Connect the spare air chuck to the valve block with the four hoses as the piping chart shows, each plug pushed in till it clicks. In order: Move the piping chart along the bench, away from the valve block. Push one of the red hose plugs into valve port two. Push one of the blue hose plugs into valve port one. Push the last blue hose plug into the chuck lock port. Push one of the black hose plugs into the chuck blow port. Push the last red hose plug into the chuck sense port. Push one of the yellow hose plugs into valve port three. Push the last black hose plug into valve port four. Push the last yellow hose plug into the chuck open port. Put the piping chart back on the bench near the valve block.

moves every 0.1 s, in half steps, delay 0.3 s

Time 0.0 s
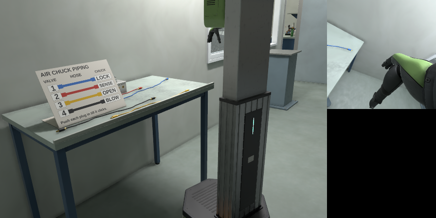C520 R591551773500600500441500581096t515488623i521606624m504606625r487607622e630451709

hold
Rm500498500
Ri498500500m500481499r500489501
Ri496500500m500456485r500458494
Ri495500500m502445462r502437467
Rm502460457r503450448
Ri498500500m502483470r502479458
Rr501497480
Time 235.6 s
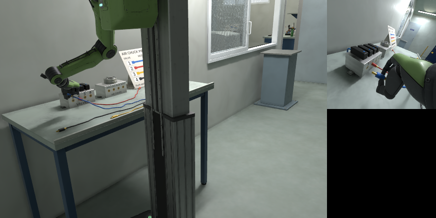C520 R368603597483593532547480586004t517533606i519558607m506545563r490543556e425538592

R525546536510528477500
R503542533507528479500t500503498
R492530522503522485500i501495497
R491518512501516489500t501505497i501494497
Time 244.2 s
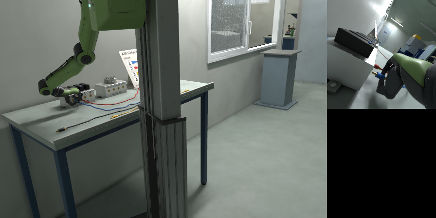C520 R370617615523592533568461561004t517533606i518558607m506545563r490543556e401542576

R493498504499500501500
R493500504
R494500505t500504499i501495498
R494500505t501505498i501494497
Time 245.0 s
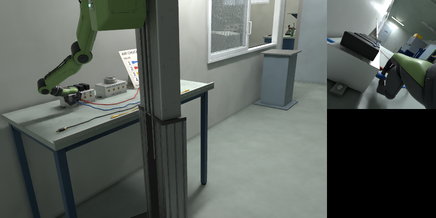C520 R367617617523592531569462562004t516533606i518558607m506545563r490543556e398540576

Rt503512494i502488493
R496498501t503518489i503482488m500500501r500499501
R494496503t504521487i503479485
Rt504521487i502478484
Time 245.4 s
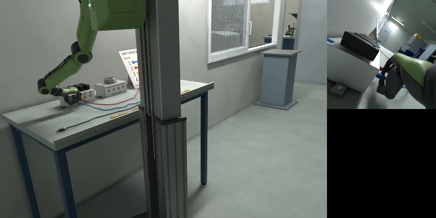C520 R367617617522592531569462562003t516534606i519558607m506545563r490543556e398540576

Ri504478485m500500499r500501499
R493498504
R491498505499500501500
R487498507
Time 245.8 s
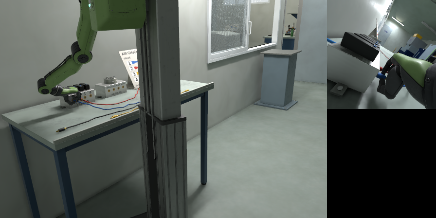C520 R367617617523592531569462562001t516535605i519557607m506545564r490542557e398540576

R484498509
R486500508497500503500
R483498508
R481498509
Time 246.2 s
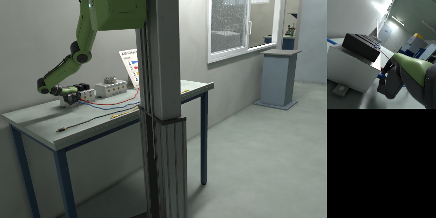C520 R366617618522592531569463562001t516535606i518557608m506545563r490543556e397540576

R478498512497498503500
R477498513
R476498515
R478498512497500503500
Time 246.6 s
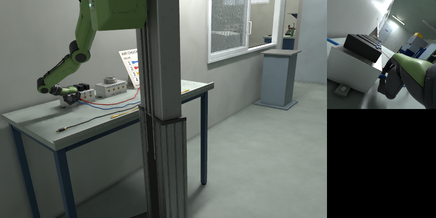C520 R366617618521593530570464562001t515535605i518558608m506545563r490543556e396539575

R476498515
R474498516
R473498518497498503500
R470498520
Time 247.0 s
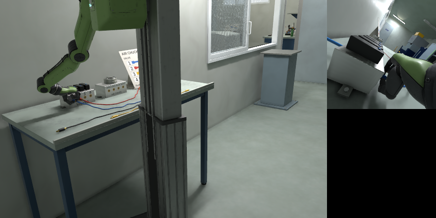C520 R365617619521593529570465563001t514536605i518558608m506545563r490543556e394539575

R494506503500500500500
hold
R497504500
R496502501
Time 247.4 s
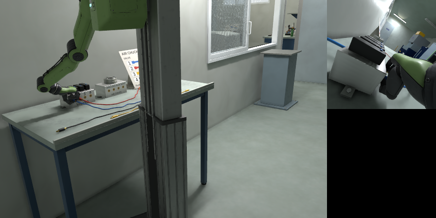C520 R364617620519594529570466563000t512536605i518558608m506545563r490543556e393538575

hold
R496502501499500499500
R499502501500500500500
hold
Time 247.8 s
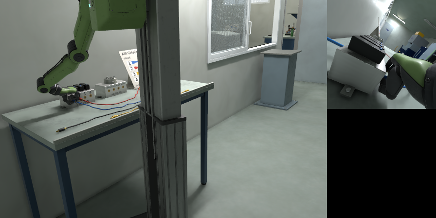C520 R364617620520593529570465562000t514536604i518558608m506545563r490543556e394539575

hold
hold
Rt504513494i503486492
Rt501502499i501497499
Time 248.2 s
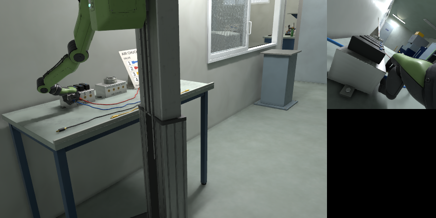C520 R364617620520593530570465562000t514536604i519558608m506545563r490543556e394539575

R499502501t500499500i500501500
Rt500497500i500501500
Rt501496500i500502499
Rt501494500i499505499m500499502r500499502
Rt503494501i499505499m500499506r500499505
Rt503498502m500498507r500499505
R499492496500500497500i500501500m500499507r500499505
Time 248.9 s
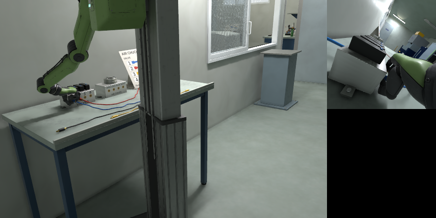C520 R364618620520593530570465562005t513533604i518561608m506545563r490543556e394539575

R498476489502502493500t502501501i500499500m500500505r500499505
R486462480502504493500m500501504r500499504
R460454469500506500500r500499503
R435450460498506507500t500497500i500502500
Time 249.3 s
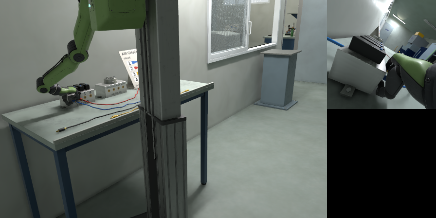C520 R364617620521593529570465562010t516529606i517566608m506543571r490542562e394539575

R421452457497506514500
R418456459494506517500
R416456464492504518500
R418454465492504518500
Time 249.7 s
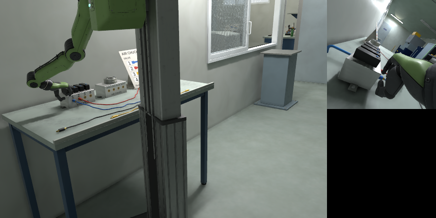C520 R354607613521594528573466560012t517528606i517566608m506544574r490541566e391537574

R419452464492504518500
R420450465494504520500
R420446465492504521500
R426448468492504518500
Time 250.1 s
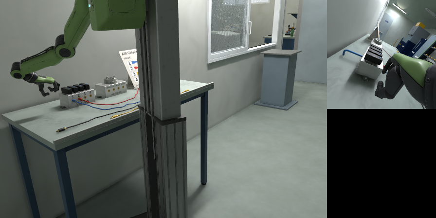C520 R337598605510597523578478559014t517526606i517567608m506544574r490540566e382532571

R440454474492502515500
R458466482494502511500
R479482489
R494494497
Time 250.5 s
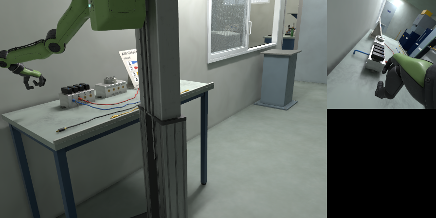C520 R321588598497598517582492557014t517526606i517567608m506544574r490540566e373526567

hold
hold
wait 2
B500500497
B500500490
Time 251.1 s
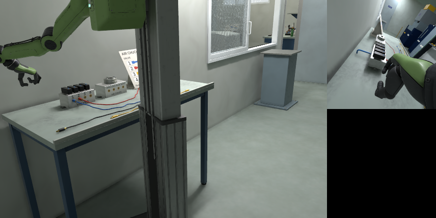C520 R317584596494599516582496557014t517526606i517567608m506544574r490540566e370523566

B499500480
R501500501 B498500470
B498500460
R503500503 B498500452
B497500445
